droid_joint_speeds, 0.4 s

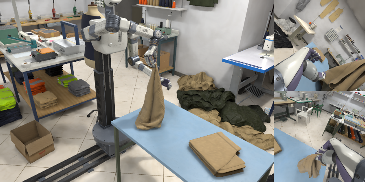R joints 113 -1 -118 76 -91 97 -18, 613 -24 1175, 34 3 -94, 9 -100 0, 0, tips 16 40 126, 23 53 127, 4 48 125, -13 47 122, -28 49 110. L joints -10 8 0 90 125 -21 -29, 542 176 930, 57 -82 -1, -82 -57 0, 50, tips 15 -14 124, 21 -80 126, 4 -79 125, -12 -80 122, -28 -81 109. Torso joints 826. Base. Camera 1642 -1058 1725, -68 58 -46, 65 76 0

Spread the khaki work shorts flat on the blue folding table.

[-0.27, -0.07, 0.27, -0.41, -0.18, 0.35, 0.04, 1.00, 0.000, 0.000, 0.000, 0.000, 0.000, 0.000, 0.000, 0.000, 0.000, 0.000, 0.000, 0.000, 0.000, 0.000, 0.000, 0.00, 0.00, 0.00, 0.01, 0.00, 0.00, 0.00, 0.48, 0.000, 0.000, 0.000, 0.000, 0.000, 0.000, 0.000, 0.000, 0.000, 0.000, 0.000, 0.000, 0.000, 0.000, 0.000, -0.001, 0.000, 0.000, 0.000]
